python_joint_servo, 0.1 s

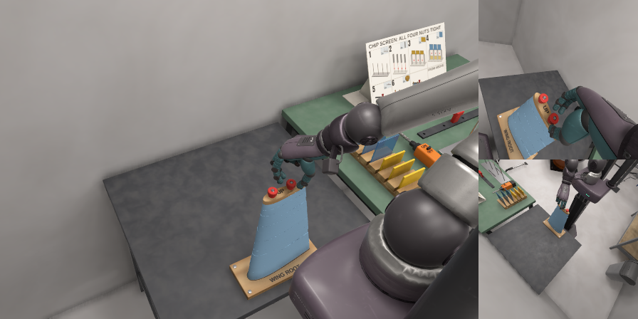R joints 85 43 77 143 87 -12 -146, 358 10 371, 1 0 -100, 83 56 1, 29, tips 15 25 124, 24 69 125, 7 69 125, -10 40 66, -21 40 59. Torso joints 884. Base. Camera -103 432 1041, 60 -37 -71, -48 -88 4
arm.servo_j([1.490, 0.756, 1.347, 2.501, 1.524, -0.209, -2.550])
arm.gripper.move(0.029)
arm.move_thumb(0.015, 0.025, 0.124)
arm.move_index(0.024, 0.069, 0.125)
arm.move_middle(0.007, 0.069, 0.125)
arm.move_ring(-0.010, 0.040, 0.066)
arm.move_little(-0.021, 0.040, 0.059)
torso.move(0.884)
base.move(0.000, 0.000, 0.000)

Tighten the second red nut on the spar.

arm.servo_j([1.492, 0.756, 1.348, 2.502, 1.522, -0.209, -2.547])
arm.gripper.move(0.027)
arm.move_thumb(0.015, 0.027, 0.124)
arm.move_index(0.024, 0.066, 0.125)
arm.move_middle(0.007, 0.067, 0.125)
arm.move_ring(-0.010, 0.041, 0.066)
arm.move_little(-0.021, 0.040, 0.060)
